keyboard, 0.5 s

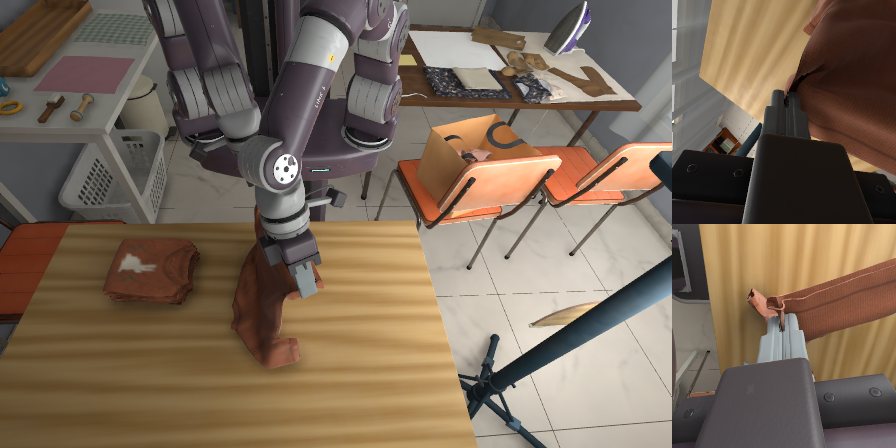R -94 514 471, 22 97 -9, 29 -16 -94, 3. L -10 513 278, 23 93 -28, -38 36 85, 3. Base. Camera 1528, 6 78 63, 100 -8 0

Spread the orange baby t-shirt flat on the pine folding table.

R> a11 r21 s7 l1 x1 L> a12 r20 s7 k1 l1 x2
